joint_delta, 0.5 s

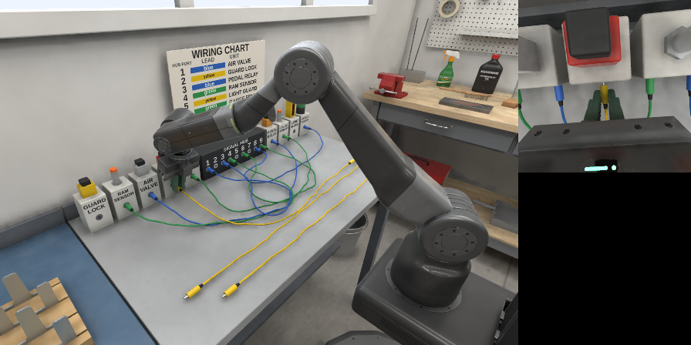R joints -27 55 56 -8 55 31, 722 241 48, 26 0 -97, 0 -100 0, 11. Torso joints 420. Base. Camera 16 627 556, 59 -63 -51, -72 -69 1

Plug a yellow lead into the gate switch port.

R508521456504521487489 B500500500
